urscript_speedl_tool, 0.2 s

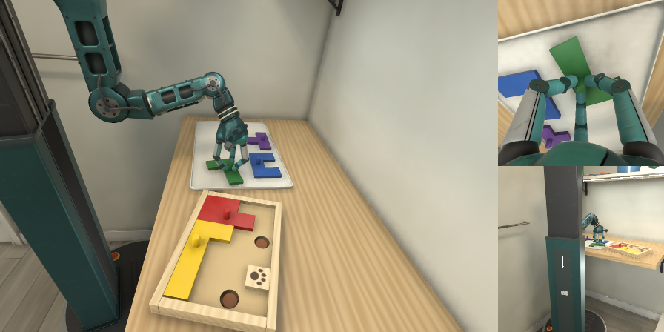R -21 427 630, 0 100 0, -84 0 55, 13, tips 0 -15 151, 13 7 151, -13 8 151. Base. Camera 1319, 5 56 83, 100 -9 0

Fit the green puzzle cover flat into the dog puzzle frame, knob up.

speedl(in_tool([0.000, 0.000, -0.034, 0.00, 0.00, 0.00]), a=5)
rq_move(255)
set_thumb([0.000, 0.010, -0.005])
set_index([-0.016, -0.006, -0.010])
set_middle([0.016, -0.011, -0.010])
set_base([0.000, 0.000, 0.00])
